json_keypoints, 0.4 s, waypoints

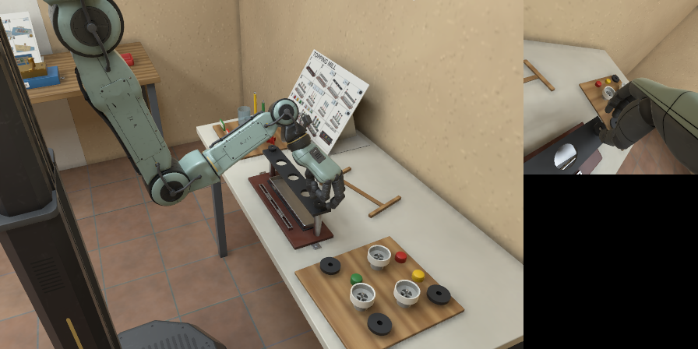R 570 -77 159, 0 0 -100, 46 -89 1, 37, tips 19 28 149, 31 84 150, 8 84 150, -13 48 80. Base. Camera 54 -868 898, 32 75 -58, 92 -40 -2
{"arm": {"points": [569.9, -76.9, 279.0, 557.3, -51.9, 158.8, 583.4, -102.8, 159.1], "thumb": [19.1, 28.0, 148.8], "index": [30.6, 84.1, 149.7], "middle": [7.8, 84.4, 149.6], "ring": [-13.5, 48.4, 79.7]}, "base": [0.0, 0.0, 0.000]}

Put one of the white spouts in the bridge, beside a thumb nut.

{"arm": {"points": [607.6, -227.6, 277.2, 577.3, -197.8, 157.2, 637.9, -257.5, 157.2], "thumb": [19.1, 13.5, 148.9], "index": [30.6, 99.0, 149.7], "middle": [7.8, 99.2, 149.7], "ring": [-13.5, 48.4, 79.9]}}
